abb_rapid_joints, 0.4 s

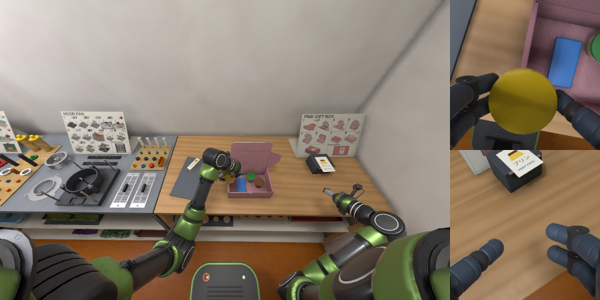R joints 60 -5 125 61 -98 63, 425 -508 192, 67 -32 -67, -47 -88 -5, 40, tips 0 -29 145, 12 28 147, -12 28 146. L joints -25 14 111 28 -93 126, 527 -25 169, 21 3 -98, 11 -99 -1, 46, tips 0 32 145, 12 -31 146, -12 -32 146. Torso joints 654. Base. Head 0 48. Camera 112 -1 838, 67 0 -74, 0 -100 0
T_ROB_R: MoveAbsJ [60.0,-4.9,125.3,60.9,-97.5,63.0], vmax, fine, tool0;
T_ROB_R: g_MoveTo 39.8;
T_ROB_R: Set_thumb [0.0,-28.9,145.3];
T_ROB_R: Set_index [11.5,27.8,146.7];
T_ROB_R: Set_middle [-11.5,28.2,146.1];
T_ROB_L: MoveAbsJ [-24.9,14.4,110.8,27.7,-93.1,126.1], vmax, fine, tool0;
T_ROB_L: g_MoveTo 46.3;
T_ROB_L: Set_thumb [0.0,31.7,144.8];
T_ROB_L: Set_index [11.5,-31.4,146.3];
T_ROB_L: Set_middle [-11.5,-32.1,146.5];
Set_torso [653.8];
Set_base [0.0,0.0,0.0];
Set_head [0.0,48.0];

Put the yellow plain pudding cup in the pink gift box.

T_ROB_R: MoveAbsJ [60.0,-4.9,125.3,61.0,-97.6,63.0], vmax, fine, tool0;
T_ROB_R: Set_thumb [0.0,-29.0,145.6];
T_ROB_R: Set_index [11.5,27.5,146.6];
T_ROB_R: Set_middle [-11.5,28.3,146.0];
T_ROB_L: MoveAbsJ [-34.4,20.8,96.9,28.2,-86.3,121.9], vmax, fine, tool0;
T_ROB_L: g_MoveTo 31.4;
T_ROB_L: Set_thumb [0.0,21.2,142.1];
T_ROB_L: Set_index [11.5,-22.7,144.5];
T_ROB_L: Set_middle [-11.5,-22.2,144.5];
Set_base [0.0,-0.1,0.0];
Set_head [0.2,48.0];
